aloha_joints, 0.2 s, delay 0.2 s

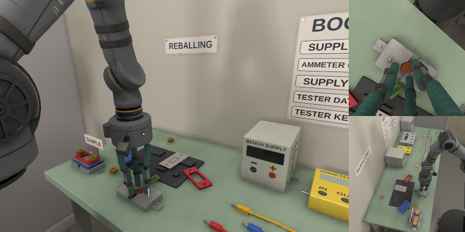R joints 46 -65 38 127 -5 17 -65, 454 -13 32, 1 0 -100, -99 17 -1, 32. Torso joints 812. Base. Camera 146 -393 384, 74 59 -31, 61 -79 -4
[0.795, -1.134, 0.666, 2.214, -0.084, 0.298, -1.127, 0.25, 0.812, 0.000, 0.000, 0.000]

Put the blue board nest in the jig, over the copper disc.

[0.727, -1.059, 0.586, 2.129, -0.144, 0.498, -1.143, 0.63, 0.812, 0.000, 0.000, 0.000]
